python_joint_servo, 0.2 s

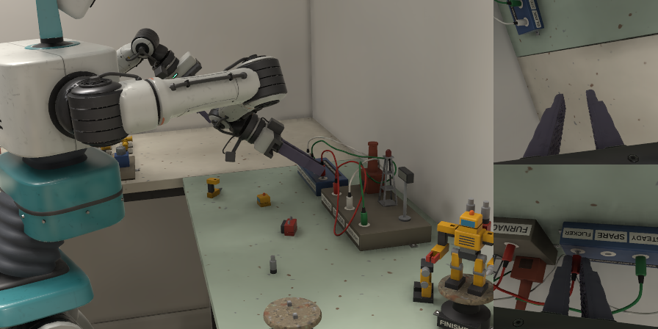R joints 92 7 -114 84 -135 94 -59, 617 -128 863, 66 -50 -56, 60 80 -1, 12. L joints 52 48 -36 118 -123 87 -71, 549 209 955, 59 -22 -77, -66 41 -63, 31. Torso joints 299. Base. Camera -328 -1183 1348, 54 78 -31, 81 -59 -5
right.servo_j([1.606, 0.123, -1.988, 1.467, -2.353, 1.645, -1.024])
right.gripper.move(0.012)
left.servo_j([0.904, 0.843, -0.623, 2.061, -2.154, 1.522, -1.232])
left.gripper.move(0.031)
torso.move(0.299)
base.move(0.000, 0.000, 0.000)

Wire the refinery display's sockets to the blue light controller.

right.servo_j([1.587, 0.115, -1.988, 1.439, -2.341, 1.630, -1.031])
right.gripper.move(0.000)
left.servo_j([0.905, 0.841, -0.624, 2.057, -2.155, 1.521, -1.234])
